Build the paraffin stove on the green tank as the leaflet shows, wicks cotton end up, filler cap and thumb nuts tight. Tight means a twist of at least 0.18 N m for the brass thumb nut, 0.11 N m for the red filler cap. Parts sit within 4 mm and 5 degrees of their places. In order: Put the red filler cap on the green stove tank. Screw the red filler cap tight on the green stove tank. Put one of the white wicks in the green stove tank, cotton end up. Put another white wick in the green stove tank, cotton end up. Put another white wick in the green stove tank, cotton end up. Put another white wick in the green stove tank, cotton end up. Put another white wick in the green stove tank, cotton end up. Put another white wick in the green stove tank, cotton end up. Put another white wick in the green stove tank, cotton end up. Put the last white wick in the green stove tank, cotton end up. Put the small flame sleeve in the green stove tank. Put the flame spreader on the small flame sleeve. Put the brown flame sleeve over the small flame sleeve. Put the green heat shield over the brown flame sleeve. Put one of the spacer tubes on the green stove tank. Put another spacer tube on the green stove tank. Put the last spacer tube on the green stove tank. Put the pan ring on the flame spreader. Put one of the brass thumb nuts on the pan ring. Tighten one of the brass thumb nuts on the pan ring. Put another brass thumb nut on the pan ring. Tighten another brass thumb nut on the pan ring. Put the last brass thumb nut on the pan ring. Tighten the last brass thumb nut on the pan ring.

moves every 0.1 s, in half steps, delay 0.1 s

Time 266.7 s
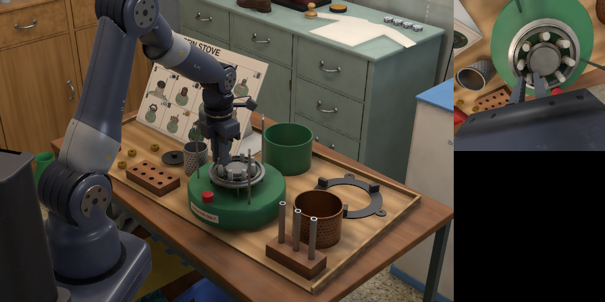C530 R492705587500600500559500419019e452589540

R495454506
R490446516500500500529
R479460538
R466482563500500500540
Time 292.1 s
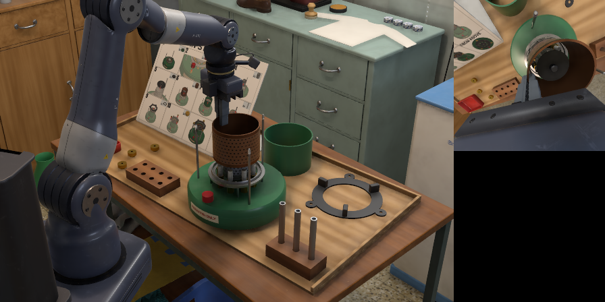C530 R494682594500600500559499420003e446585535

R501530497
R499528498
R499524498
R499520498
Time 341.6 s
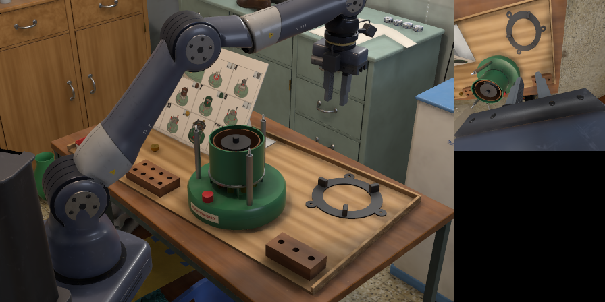C530 R560659565499600499582500442027e483605532

R528602504501476497500
R524602503500478500500
R521604502500478500500
R515608501499478498500
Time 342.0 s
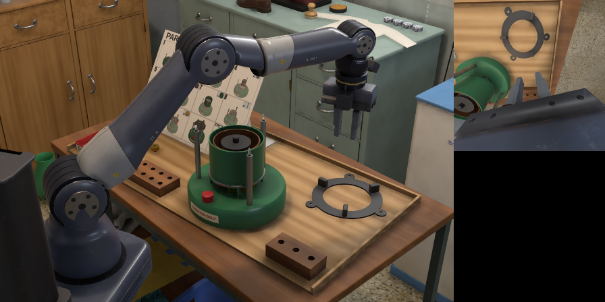C530 R566679566499600500589500455027e487610534

R511606501501482497500
R509604501502484499500
R506602500500484500500
R504592501499486498500
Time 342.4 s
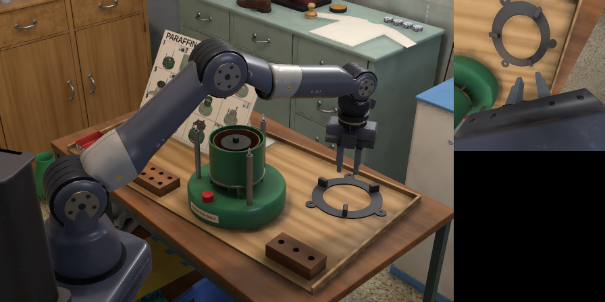C530 R568703566499600500595500469027e493618535

R502582499499490498500
R499554498500494500500
R497534499500496500500
R498512501
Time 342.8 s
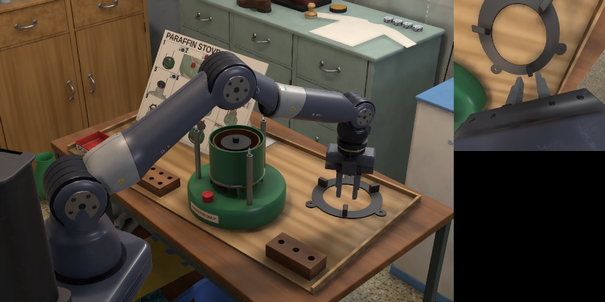C530 R569719566500600499597500476027e497626537

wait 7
R497498499
hold
hold
hold
R499512498
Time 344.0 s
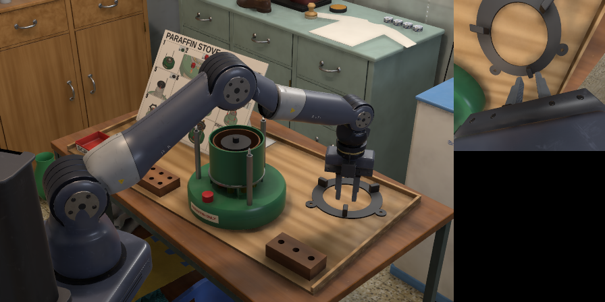C530 R569720567500600499597500476027e497626537

R499526496502500499500
R499536496
R497538499
R498532501
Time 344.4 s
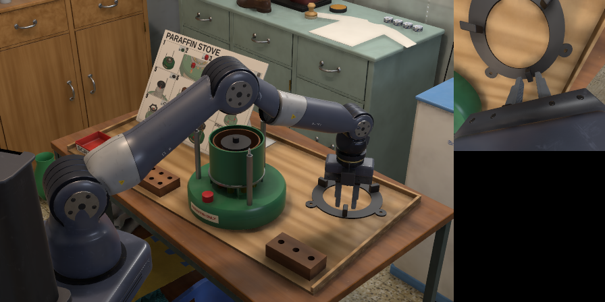C530 R569726566500600500597500476027e499628537

R498522501
hold
R497500499
R497498499500498500473
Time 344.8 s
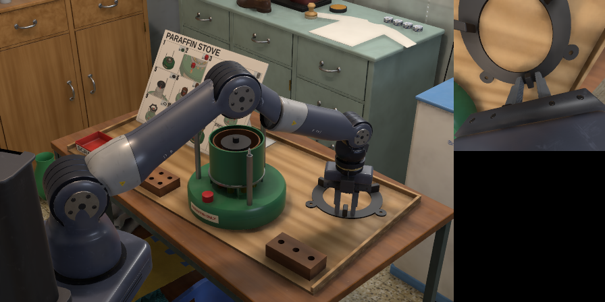C530 R569730566500600500597500476027e500631538

hold
hold
hold
hold
hold
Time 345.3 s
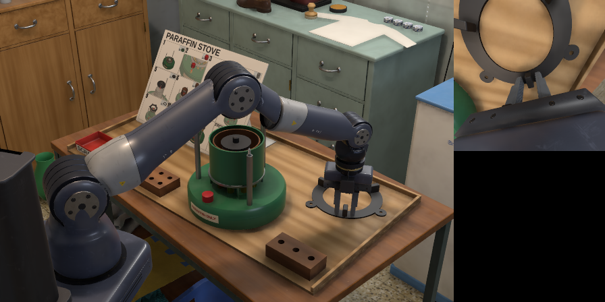C530 R569730566500600500597500477027e500631538

hold
hold
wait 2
R499482498
R497462499500502500500
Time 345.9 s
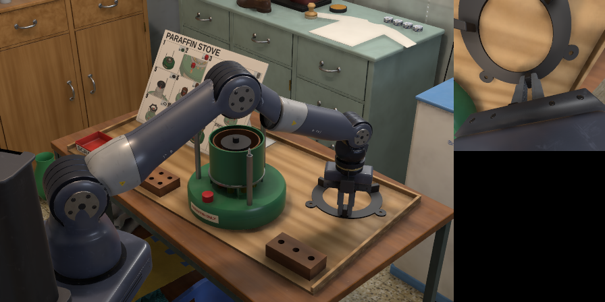C530 R569730566500600500597500477012e500631538

R496428501501506497500
R490404501502508499500
R481392500502510499500
R473396500500512500500
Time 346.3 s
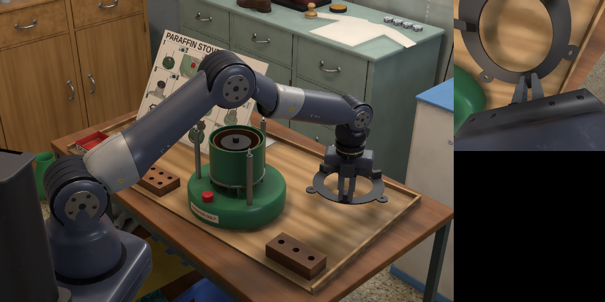C530 R568714566500600500596500472012e494620536

R463394501500514500500
R454400500502514499500
R444406501502514499500
R435412502501516502500
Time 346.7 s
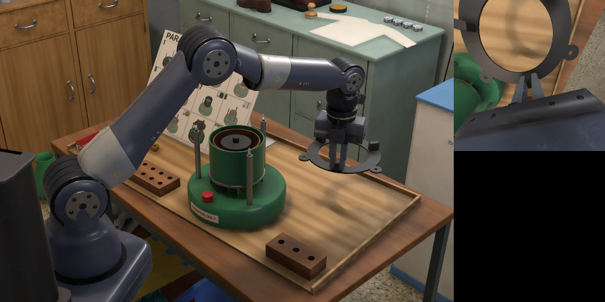C530 R560694566501600500593499464012e486609534

R427420500501516502500
R418428501502516499500
R411436503502516499500
R406444502500516500500
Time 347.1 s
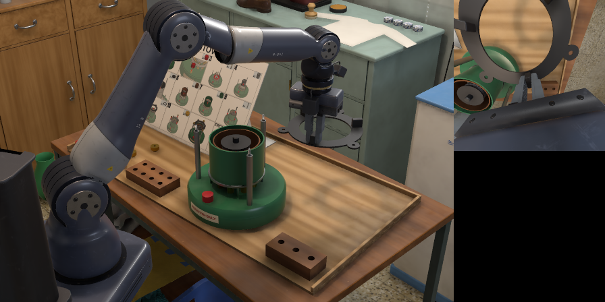C530 R542675567501600500587499451012e467592529

R403454504501516502500
R398462503503516501500
R396470502502514499500
R394478504500514500500
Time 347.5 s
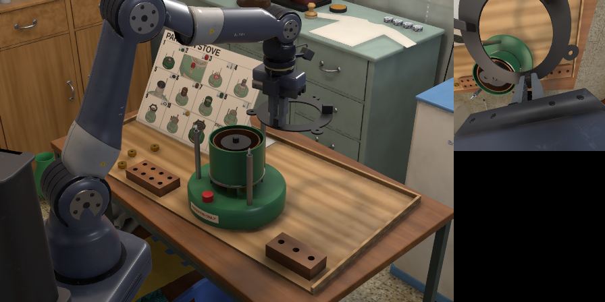C530 R520666568500600500580499441012e449583523

R392488505501514502500
R394498504503512501500
R410514501502508499500
R427526502500506500500
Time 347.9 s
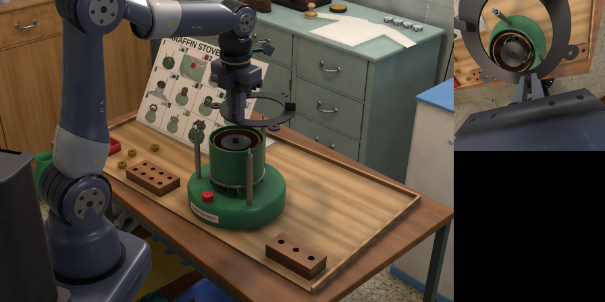C530 R497664569501600500574499433012e435579516

R456528501501504502500
R482524502
R496514499502502499500
hold
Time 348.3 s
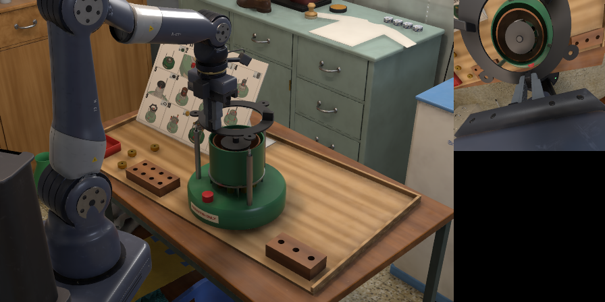C530 R489670569500600499573500431012e433579515

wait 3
R500498500
hold
R503500501
hold
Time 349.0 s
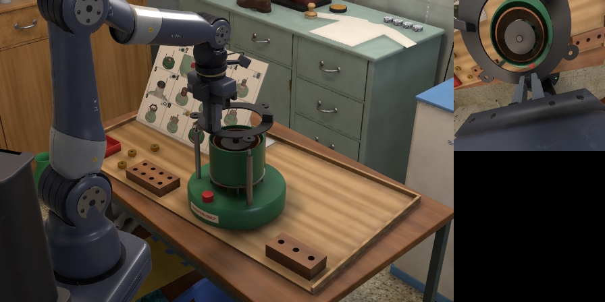C530 R489671569500600500572500431012e433579515

hold
hold
R500508500
R500520500501498497500
